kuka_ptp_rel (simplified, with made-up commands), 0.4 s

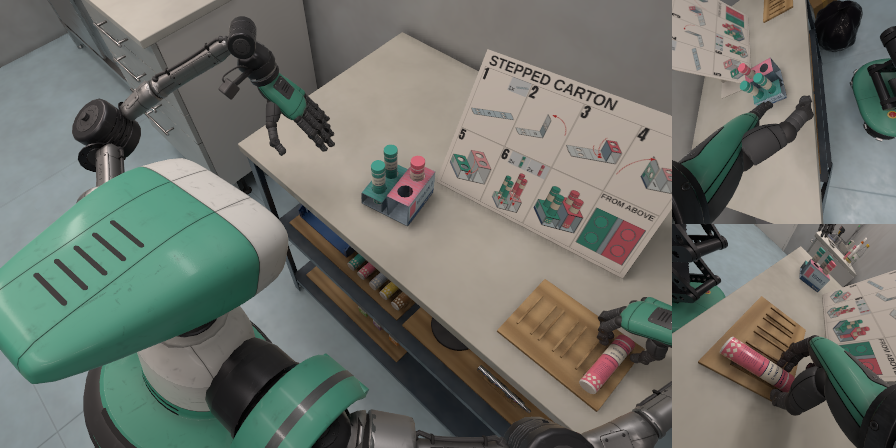R joints 88 57 -55 42 -75 104 85, 552 -482 27, -2 1 -100, 12 99 0, 35, tips 15 22 124, 24 72 125, 6 72 126, -10 40 66, -22 38 59. L joints 110 63 -72 102 105 -96 -24, 489 259 162, -13 30 -94, -38 86 33, 62, tips 90 -72 73, 27 -144 97, 4 -153 102, -18 -144 98, -39 -125 83. Torso joints 146. Base. Camera 59 -368 878, 37 44 -82, 65 -75 -10

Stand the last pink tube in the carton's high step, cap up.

R: PTP_REL {A1 0.01, A2 -0.02, A3 0.00, A4 -0.08, A5 -0.01, A6 0.02, A7 -0.05}
R: GRIP(10.9)
R: SET_thumb({thumb_x 0.2, thumb_y 7.0, thumb_z 0.3})
R: SET_index({index_x 0.0, index_y -7.2, index_z 0.1})
R: SET_middle({middle_x 0.1, middle_y -6.7, middle_z -0.3})
L: GRIP(61.8)
